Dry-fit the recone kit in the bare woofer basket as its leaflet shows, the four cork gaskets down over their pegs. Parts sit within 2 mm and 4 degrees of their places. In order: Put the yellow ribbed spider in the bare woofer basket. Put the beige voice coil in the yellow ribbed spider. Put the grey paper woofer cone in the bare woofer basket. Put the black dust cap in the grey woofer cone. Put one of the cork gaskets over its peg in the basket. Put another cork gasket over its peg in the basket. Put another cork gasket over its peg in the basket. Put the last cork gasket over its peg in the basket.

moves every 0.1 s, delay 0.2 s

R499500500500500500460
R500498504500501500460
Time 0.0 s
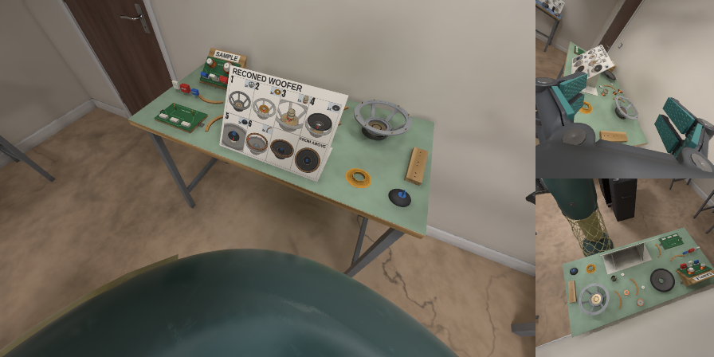C552 R634575317446506584576462552112e665569149

R500495510500502501460
R500490520500505503466
R500486529499508504500
R500484538499510506500
R499483546498512507500
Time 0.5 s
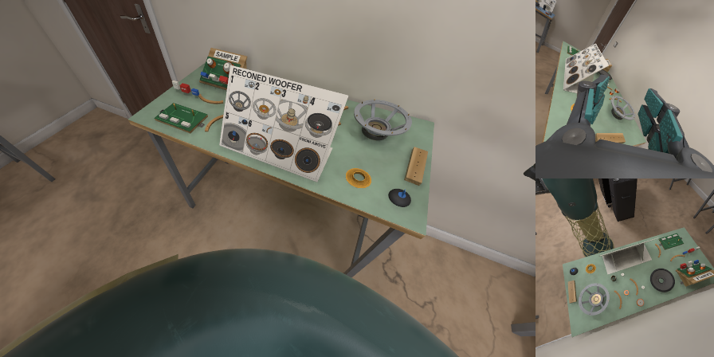C552 R635571325452505588581465547060e668564155

R497487551496513508500
R495490552495514508500
R492496551494515508500
R488501549492515508500
R485508546490514508500
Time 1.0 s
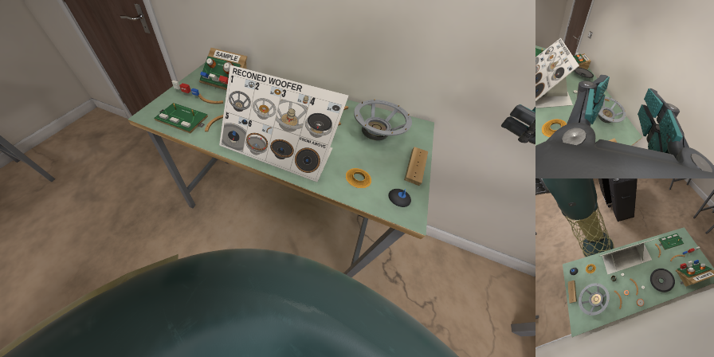C552 R633565352473506596594481528060e675554180

R482514542489513508500
R478520537488513507500e500477557
R475524532487512506500e497475556
R473528528486511505500e493473557
R470533523485511504500e490475558
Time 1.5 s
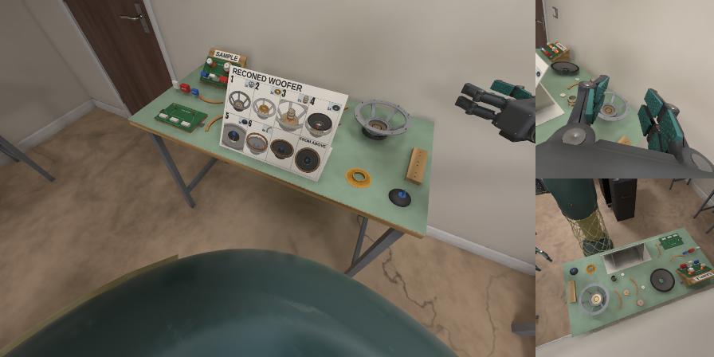C552 R623573374493524597600499507060e677543210

R468536518484510503500
R466537513484508503500
R465539508484507502500
R466540504484507501500
R466541500484506501500
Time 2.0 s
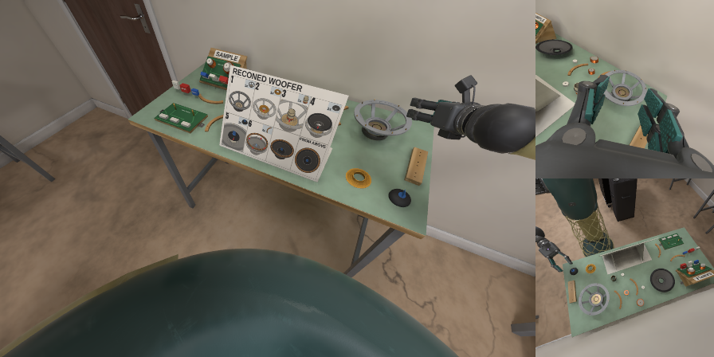C552 R606593383506551586599505490060e670531240

R467541497485504501500
R469541494486503500500
R472541492487503499500
R476539493490502500500
R483535494493501500500
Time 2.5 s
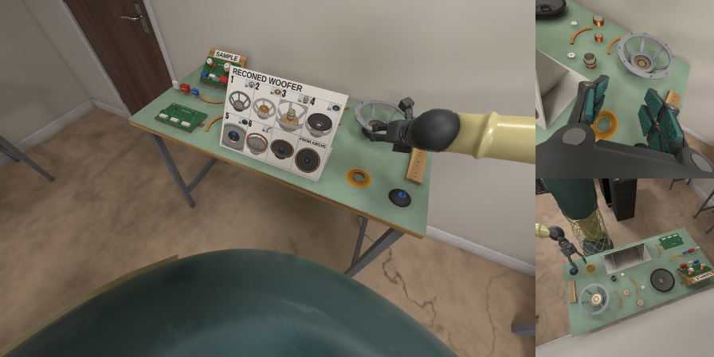C552 R591614381512570570598502482060e662528260

R490529495496500500500
R494523496498500500500
R496517497
R498512499
R500508500
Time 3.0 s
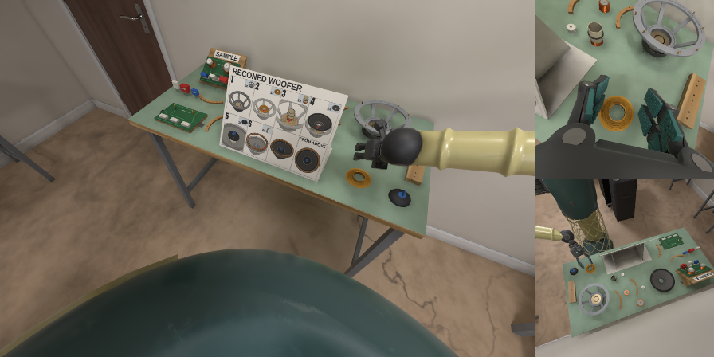C552 R583631379513576563598500480060e657534273

R500505500
R500502500
hold
hold
R501506500
R501514500
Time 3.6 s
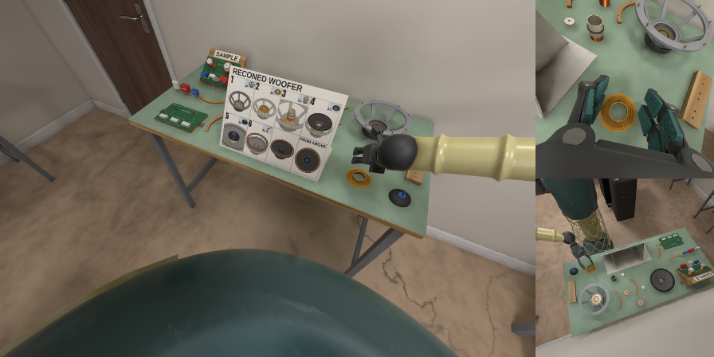C552 R584634379513577563598500480060e658536273

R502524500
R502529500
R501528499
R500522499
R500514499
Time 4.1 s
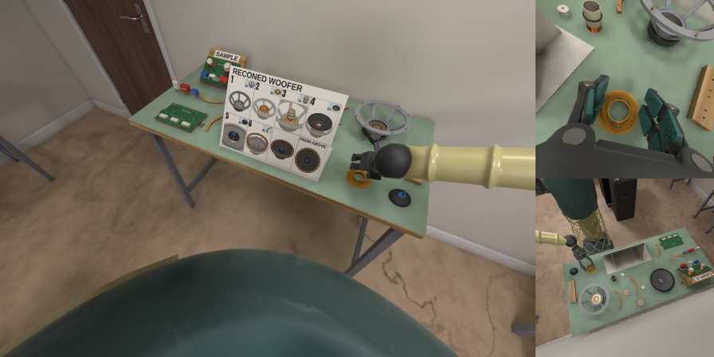C552 R585645379513577563598500480060e658545276

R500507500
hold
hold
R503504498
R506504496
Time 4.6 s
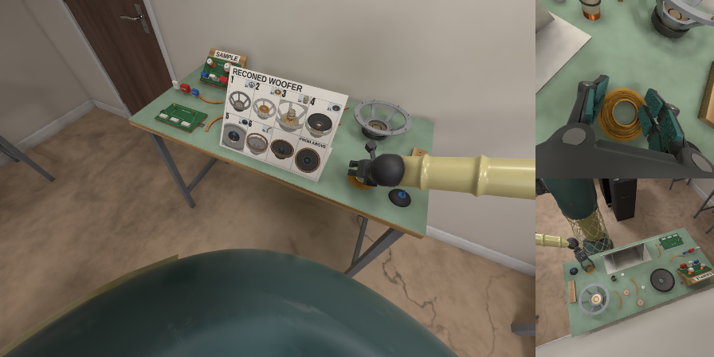C552 R585650379513576563598499480061e658547277

R506504496
R504503497
hold
hold
hold
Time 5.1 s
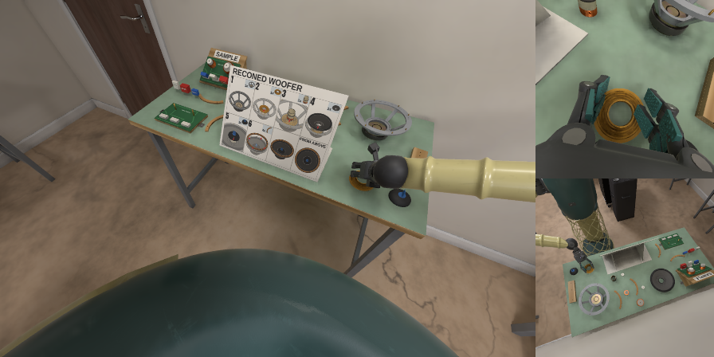C552 R587650377513576563598499480059e660547275

R500502500500500501476
hold
hold
hold
R501500501
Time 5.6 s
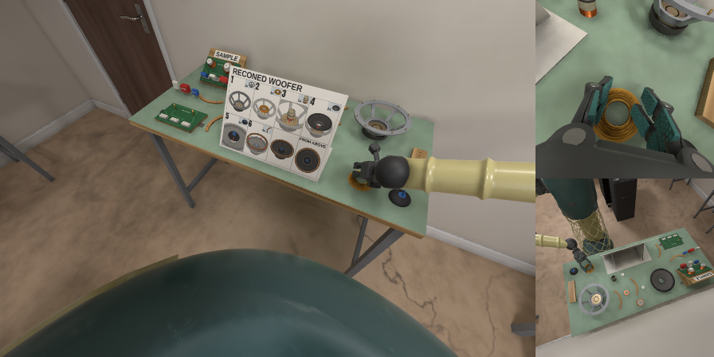C552 R587650377513576563598500480040e660547275

R501493501
R501480501500499500500
R501466502
R500467503500499500500
R500482503
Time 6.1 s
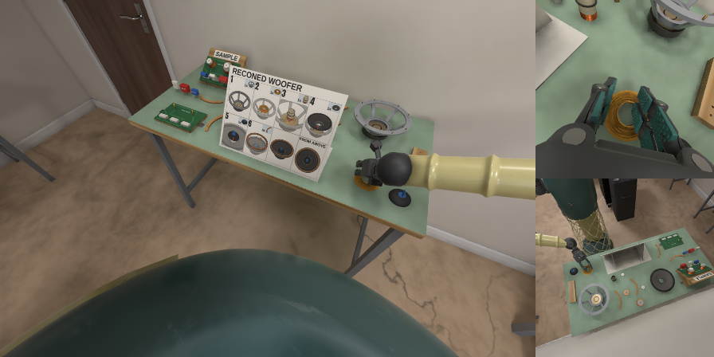C552 R587646377512577563598500481037e660544273

hold
hold
hold
R503504498500500500522
R507510496
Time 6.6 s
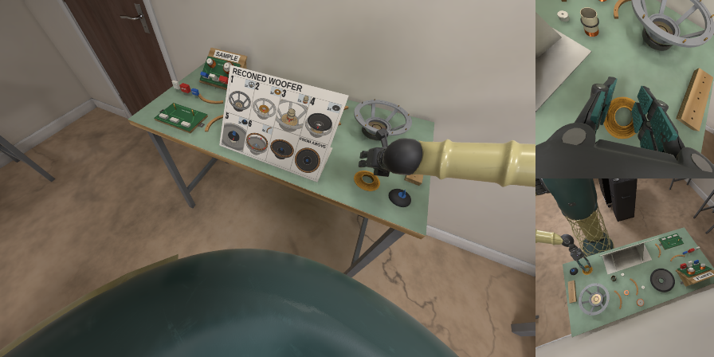C552 R588637378512577563598500481038e659538271

R509518494
R509523494
R506523496
R502520498
R499513499
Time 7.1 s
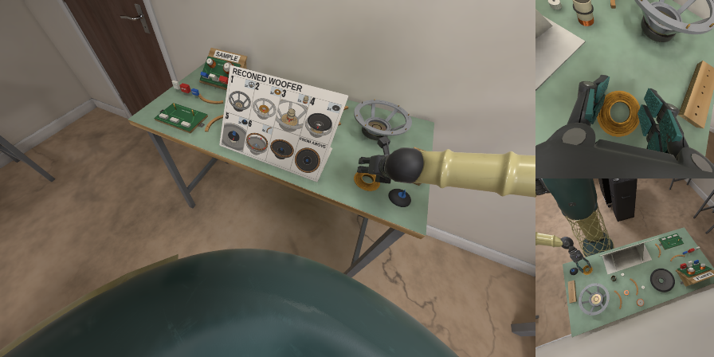C552 R591644376512577563598500481060e662543269

R499506500
R499502500
hold
hold
hold
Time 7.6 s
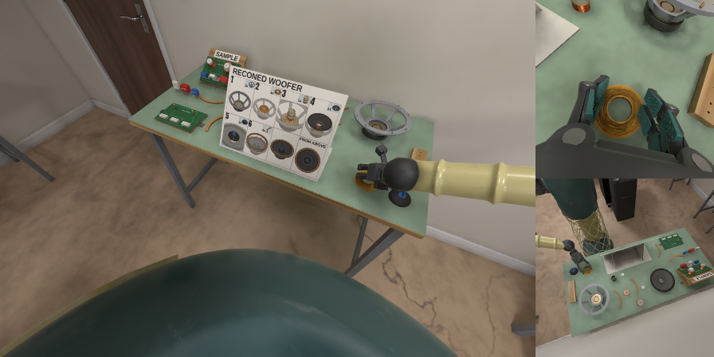C552 R592651376512577563598500481060e662547270

R500499500500500500478
hold
hold
hold
hold
hold
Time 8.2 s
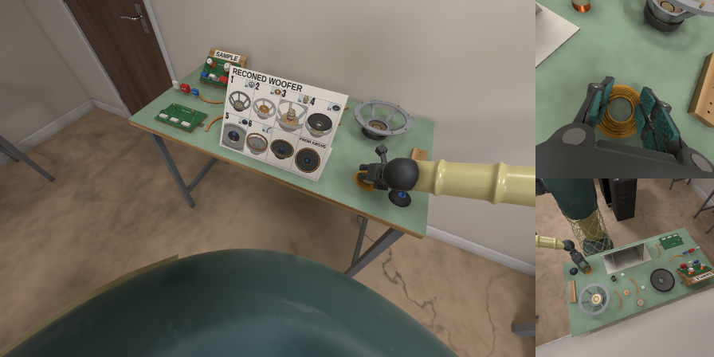C552 R592650376512577563598500481044e662547270

R500496500500500500490
R500489500
R500479501500499500500
R500468502
R502458507500498499500
R505453512500497499500
R507455519499497500500
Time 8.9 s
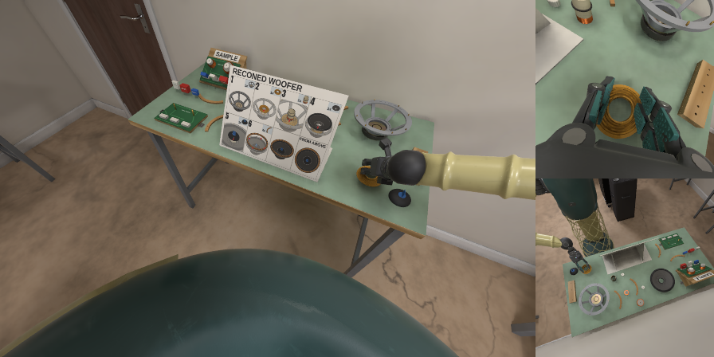C552 R592639376511576564599500483044e662537267

R510462526499497500500
R512471533500496500500
R515479540501495500500
R518486546501495500500e490497515
R519492550500495500500e490503520
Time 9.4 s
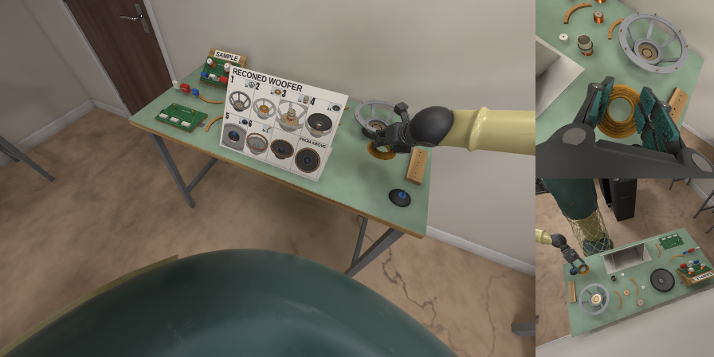C552 R597619390507577564599500490044e656523267

R520496551500495500500e489506523
R520498551501494500500
R519500550501494500500
R519501550501494500500
R518504546501495500500
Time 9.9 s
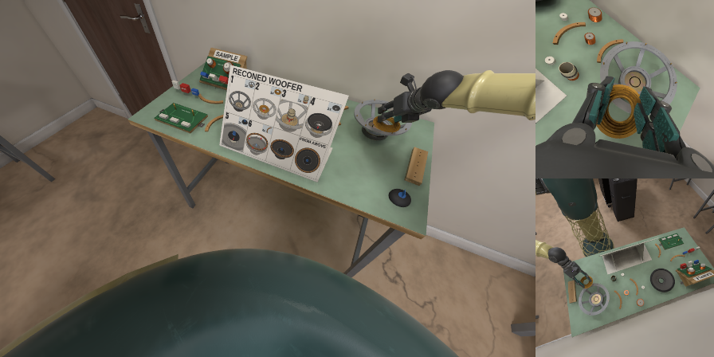C552 R608615417500577564600500500044e650526280

R516506540501496500500
R512509530501496499500
R508513520
R504515511501499500500
R501514504
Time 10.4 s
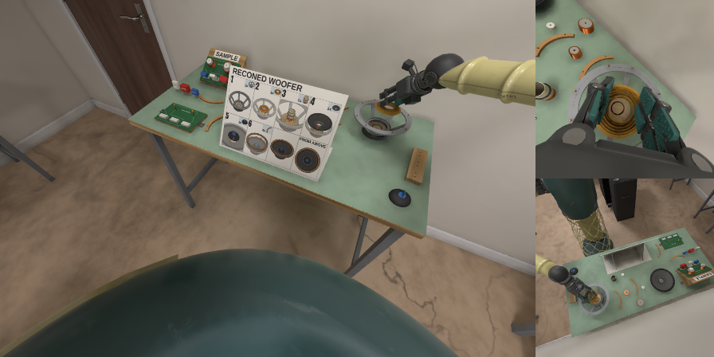C552 R617618439494577564600500509044e646540291

R500510500
R500506499
R499503499
hold
hold
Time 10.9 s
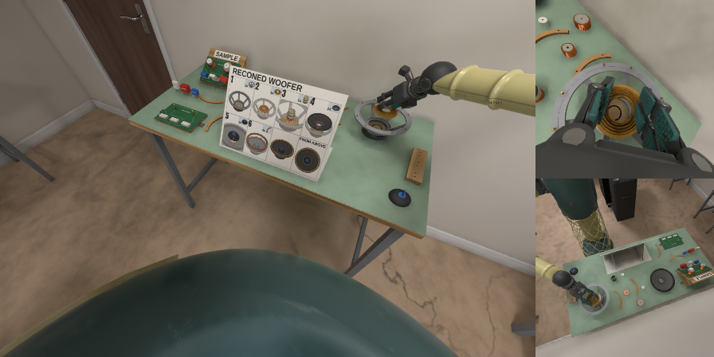C552 R617623441493576564600500510044e646543292

R500500500
hold
R499504500
R498510499
R498516498
R498520498
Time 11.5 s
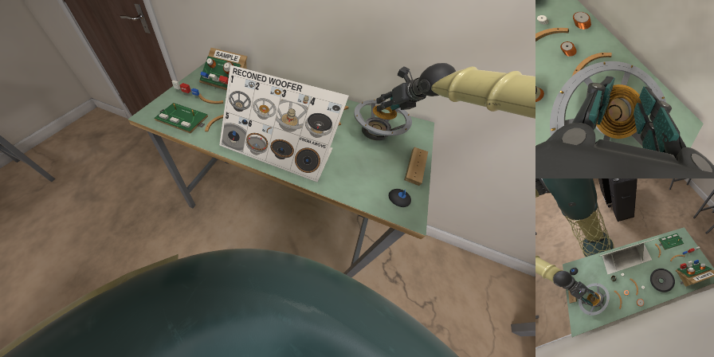C552 R617626440494577564600500510044e646544293

R498520499
R498517499
R499513499
R500509499
R500506500
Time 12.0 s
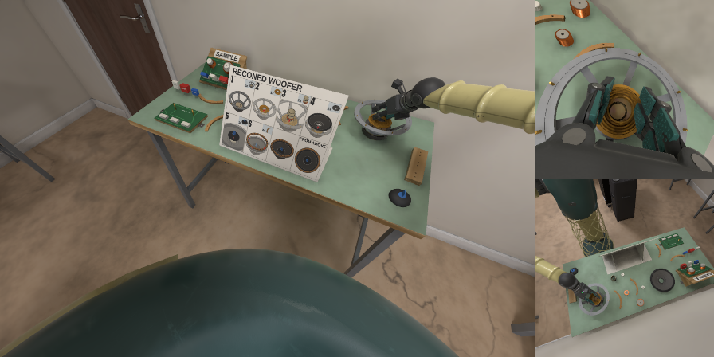C552 R616635440493577564600500510044e645548294

R500503500
R499501500
hold
R500500500
R500500500
hold
R500501500
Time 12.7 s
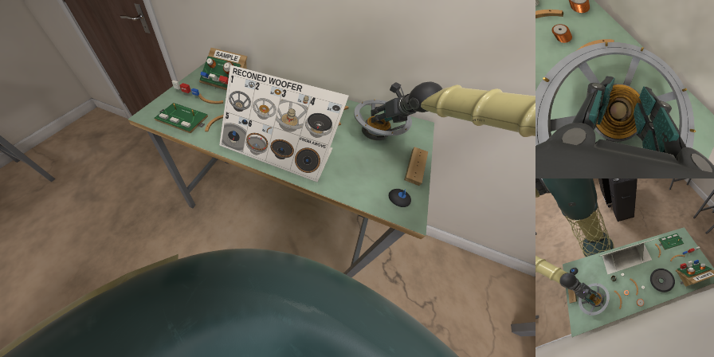C552 R616637440494577564600500510044e645549295

R500503500
R499505500
R499506500
R500506500
R500505499
R500504499
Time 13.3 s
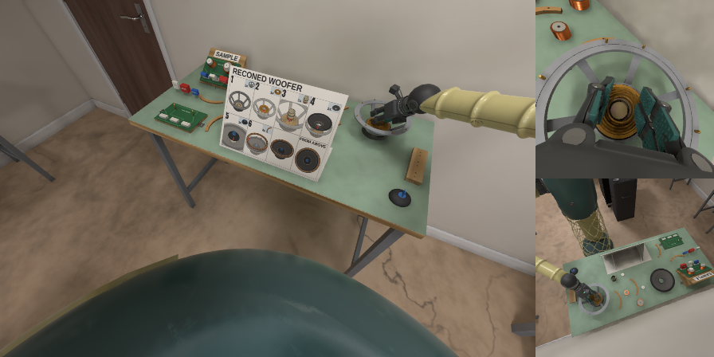C552 R616639440494577564600500510044e645550295

R500500500
hold
hold
hold
hold
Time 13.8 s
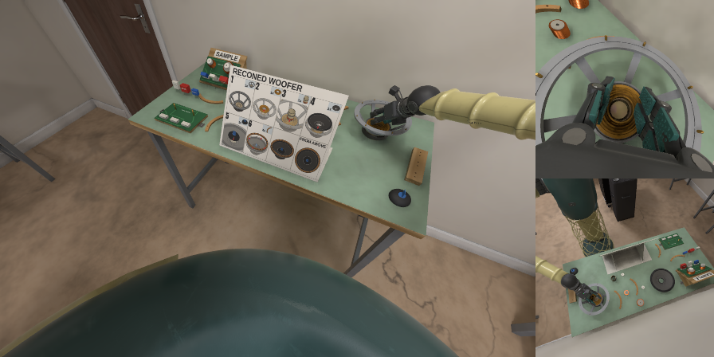C552 R617640440494577564600500510044e645550295

hold
R499500500500500500511
hold
R499499500
hold
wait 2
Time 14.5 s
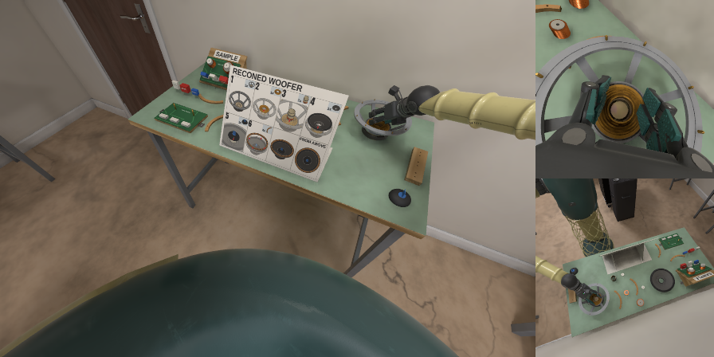C552 R616640440494577564600500510055e645550295

R500494499500499500500
R499486499500498500500
R498476496500494500500
R496470493499489500500
R493465492499485500500
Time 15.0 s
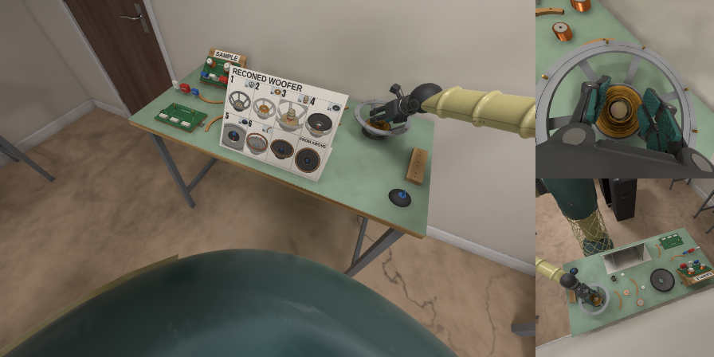C552 R616636439492576564599500513055e647549293

R489466493499483500500
R483474495499484500500
R477482497499485499500
R467488498498485499500
R458491498498483500500
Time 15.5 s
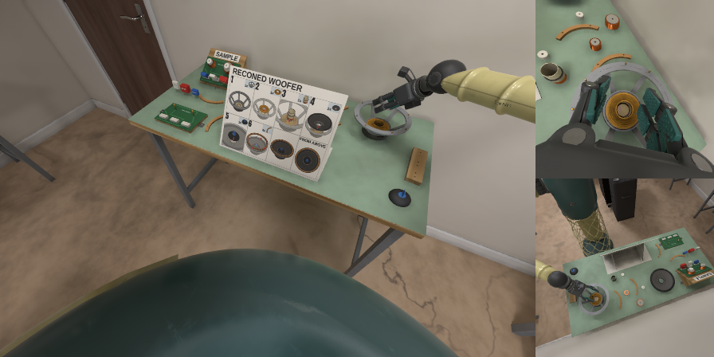C552 R610620436476578558592500539055e651551289

R452494497498482500500
R452497497499482499500
R452501497499482499500
R454505497499482500500
R459511497499482500500
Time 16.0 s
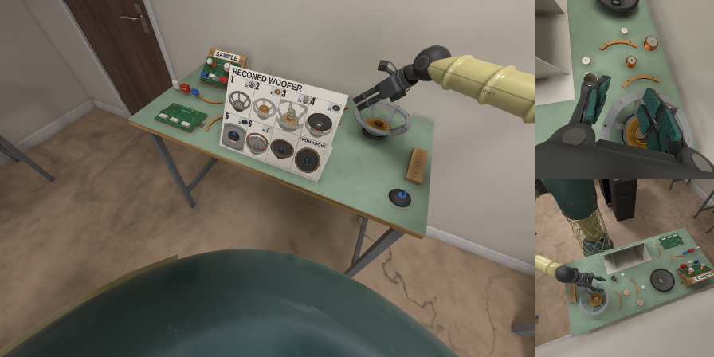C552 R586616434460580545575499567055e645556296

R464515497500483500500
R471519498500485500500
R478520498500487500500
R485519498500490500500
R491517499500493500500
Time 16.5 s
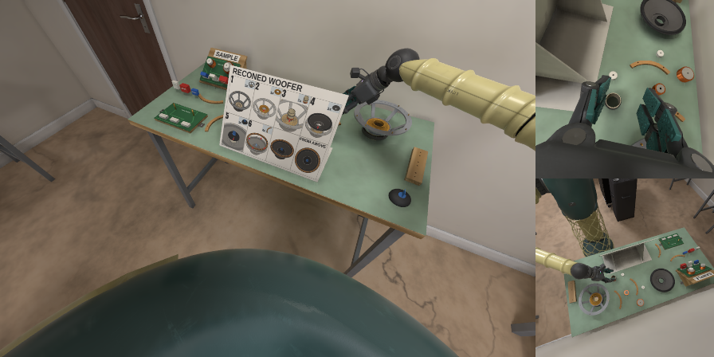C552 R568623433450581531553500585055e639564304

R495514500
R499510500500499500500
R500507500
R500504500
hold
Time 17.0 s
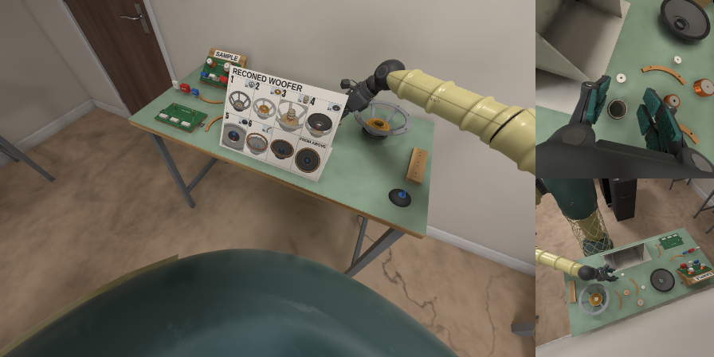C552 R563632433447581525542500591055e635571307

hold
hold
R500507499
R500514499
R499519499
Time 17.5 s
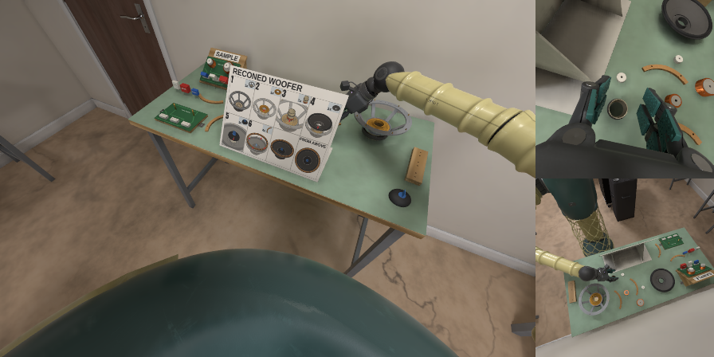C552 R563634433447581525542500591055e635572307

R499520500
R499515499
R500508500
hold
hold
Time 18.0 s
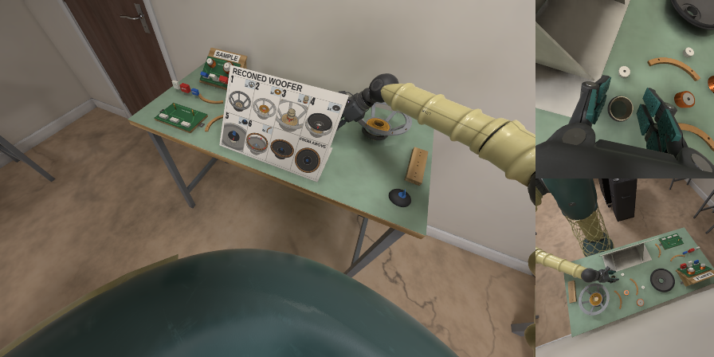C552 R563642432447581525542500591055e635577307

R499500500
hold
hold
hold
R500499500500500500477
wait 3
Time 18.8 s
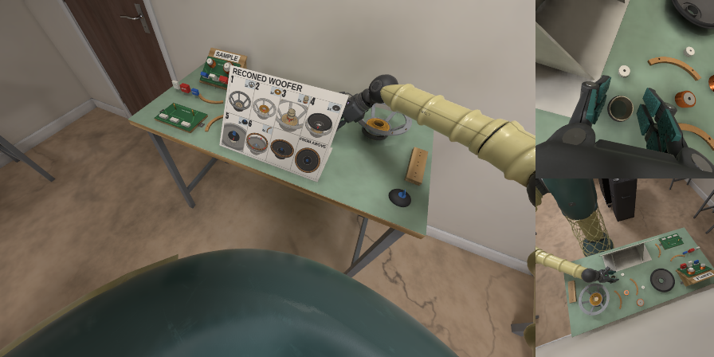C552 R563642432447581525542500591044e635577307

hold
hold
R500497500500501500492
R500491500
R502481501500504500500
R505470503500509500500
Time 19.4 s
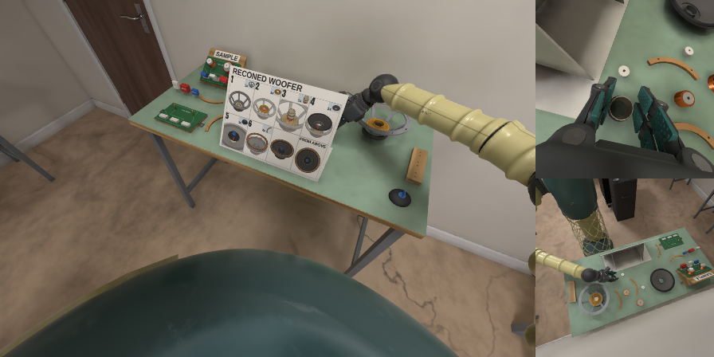C552 R563641432447581526543500590038e635576307

R509462504500513500500e508467493
R513458504500515500500e508461492
R518460503499516500500e508462490
R522466503499516500500e509468487
R529474502500516500500
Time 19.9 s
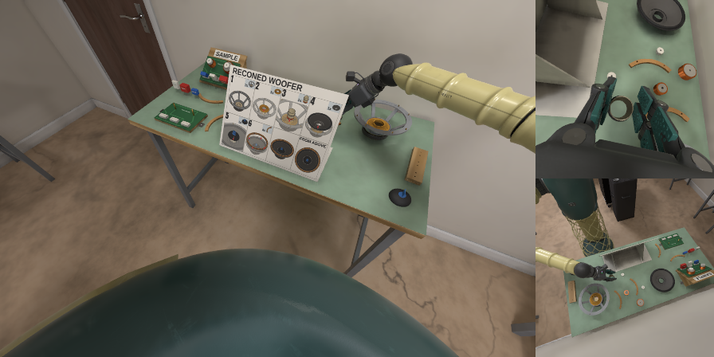C552 R569621434454581538564500577038e639559303

R537480502500517499500
R544486502500517499500
R546490502500517500500
R547495503500518500500
R546500504500518499500
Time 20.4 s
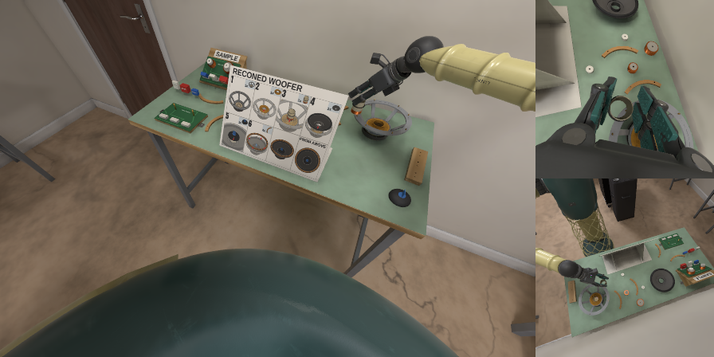C552 R590611435469581550585500553038e645547294

R542506505500518499500
R536513506500517500500
R530517506500515500500
R522521505500513499500
R514521504500511499500
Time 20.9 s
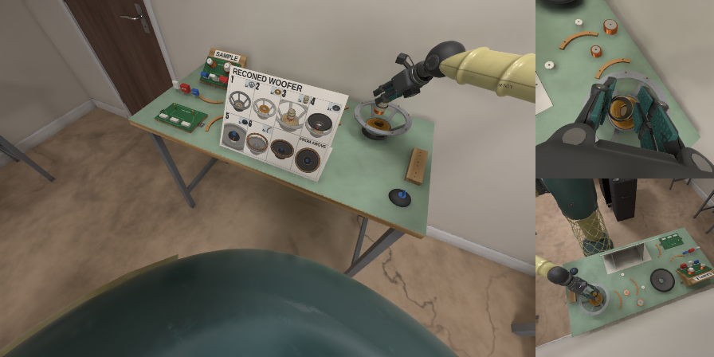C552 R612615438486581557597501523038e646542292

R507519503500509499500
R503516502500505499500
R501513501
R501509500500501500500
R500505500
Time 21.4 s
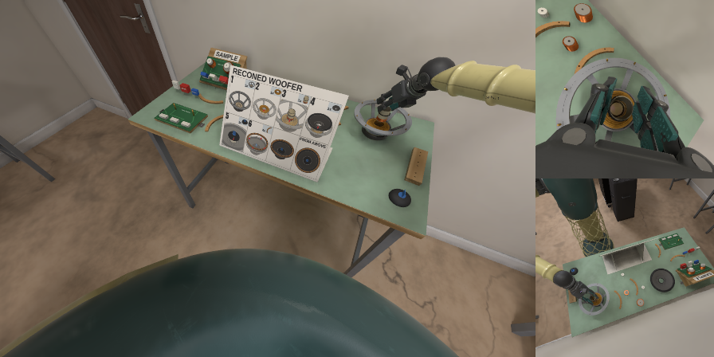C552 R617625440494581559599500510038e644543294

R499502500
hold
hold
hold
R500500500
R499503500
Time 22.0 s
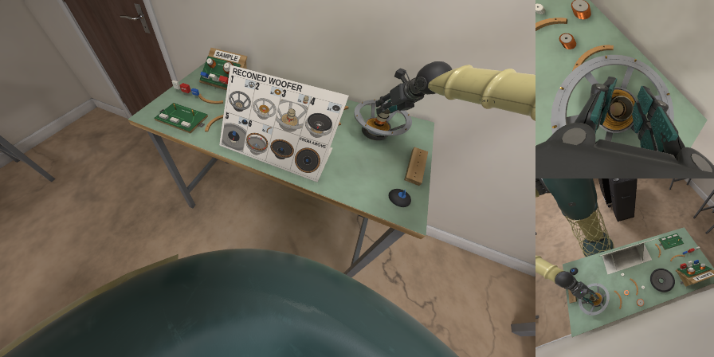C552 R617627440494581559600500510038e644543295

R499505500
R499505500
R499504500
R499504500
R499505500
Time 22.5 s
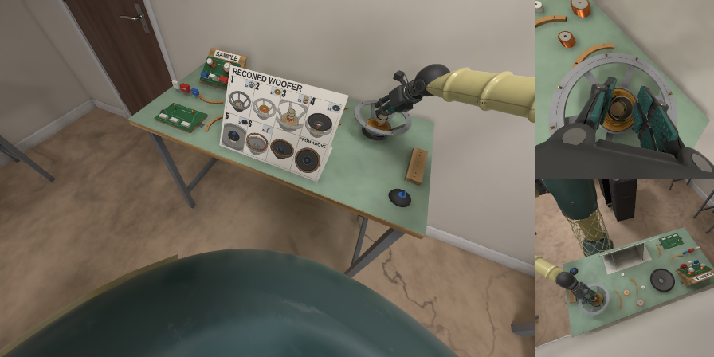C552 R616629440494581559600500510038e644544295

R499505500
R499505500
R500505500
R500505500
R499505500
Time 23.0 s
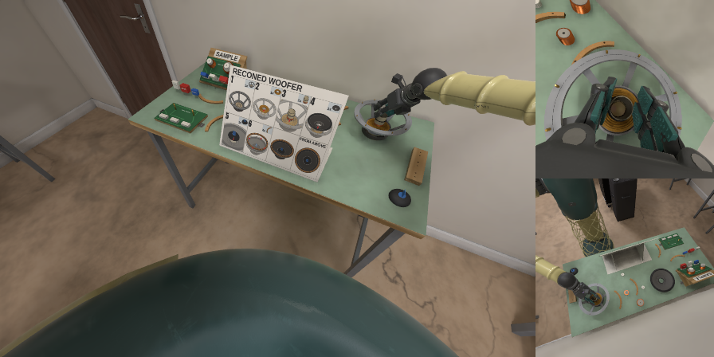C552 R616632440495581559600500510038e644546296

R499505500
R500505500
R500505500
R499505499
R499505499
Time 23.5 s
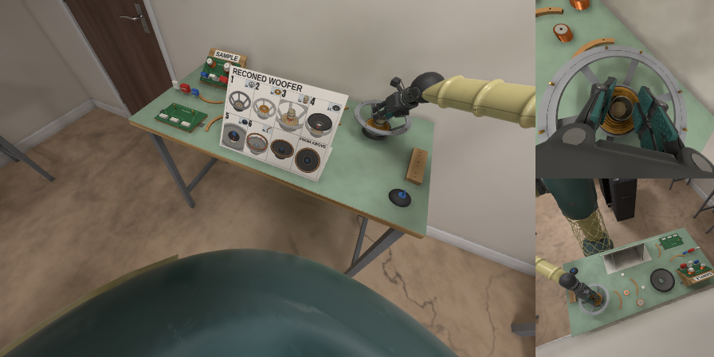C552 R616635440494581559600500510038e643547296

R499504500
R500505500
R500505500
R500500500
hold
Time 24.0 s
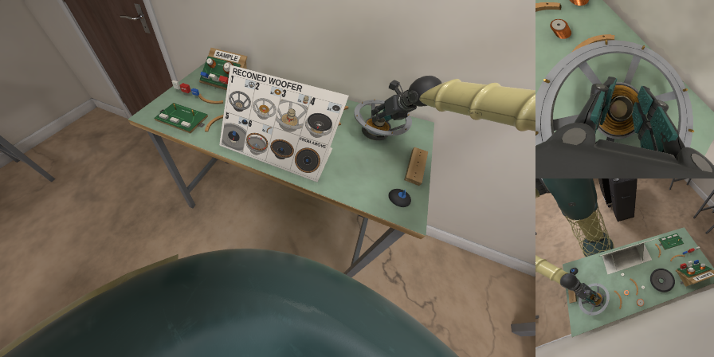C552 R616637440495581559600500509038e643548297

hold
R499500500
hold
hold
R499500500500500500513
hold
hold
R499499500
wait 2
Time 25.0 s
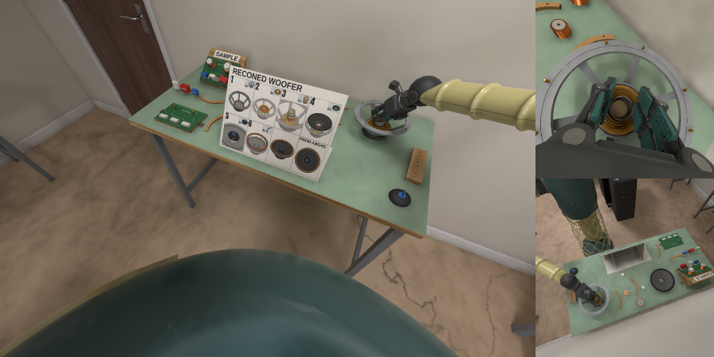C552 R616637440495581559600500509038e643548297

hold
hold
R500494500
R500487500
R500480500
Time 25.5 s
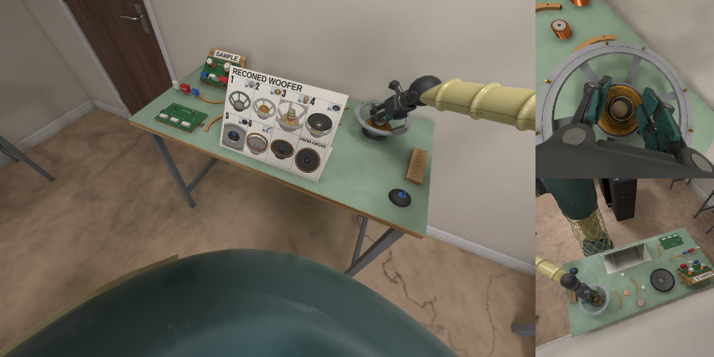C552 R616636440495581559600500510051e643548296

R500477500
R500479500
R500485500
R500492500
hold
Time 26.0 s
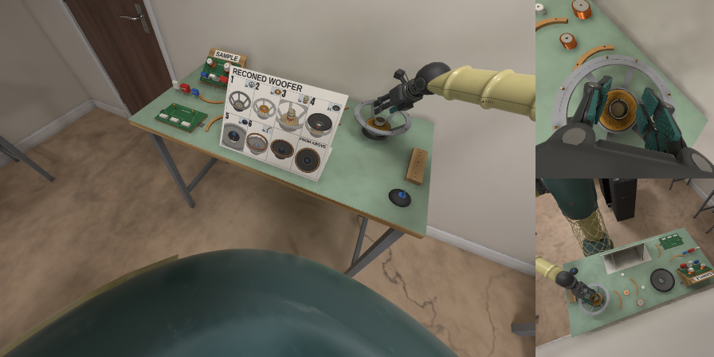C552 R616626440495581559600500510051e644544295

hold
R500500500
R500496500e500497500
R500490500e500491500
R499484500e500484500
R499478500e500479500
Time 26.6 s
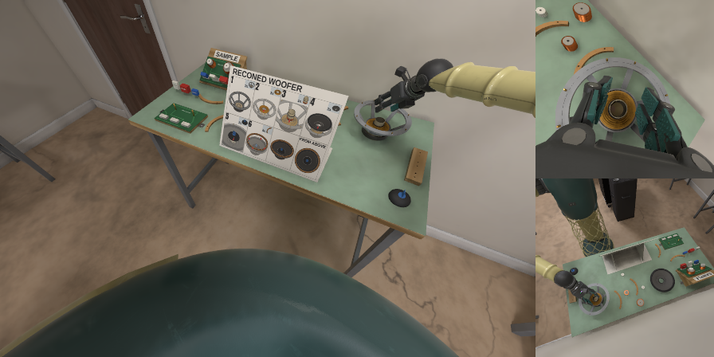C552 R616625440495581559600500510051e644542294

R499474500e500476499
R500475500e500477499
R500478500e500479499
R500480500e500481500
R500482500e500481500
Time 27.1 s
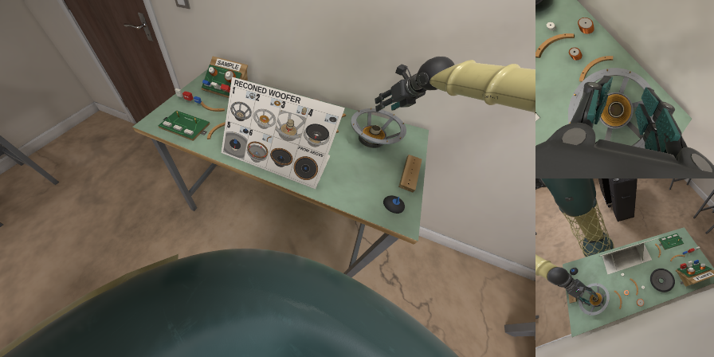C552 R616623440495581559600500509051e644543294

R500481500e500481500
R499480500e500481500
R499480500e500481500
R500482500e500481500
R500481500e500481500
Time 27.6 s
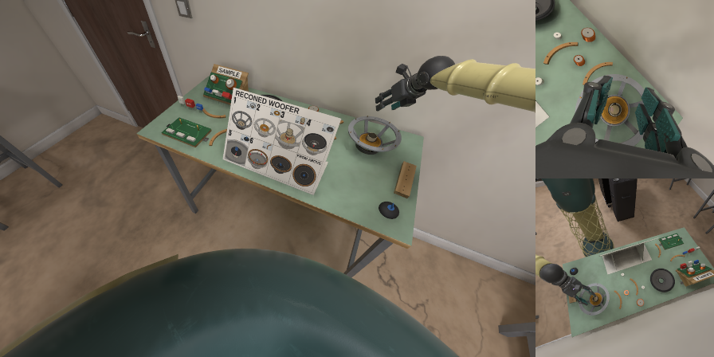C552 R616623440495581559600500509051e644542294

R500481500e501481500
R499481499e501480500
R499482500e500480500
R500487500e500484501
R500494500e500493501
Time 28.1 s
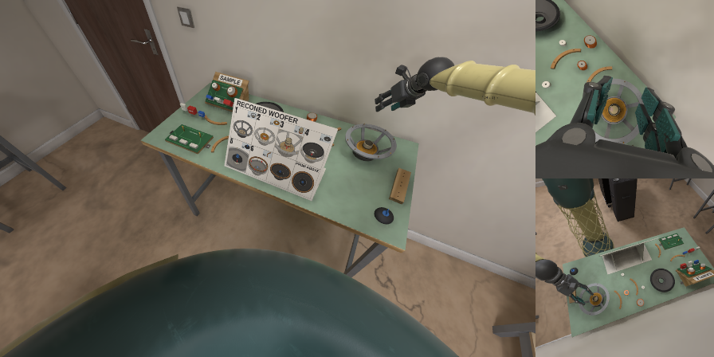C552 R616624440495581559600500510051e644543294

R500499500e500498500
hold
hold
hold
hold
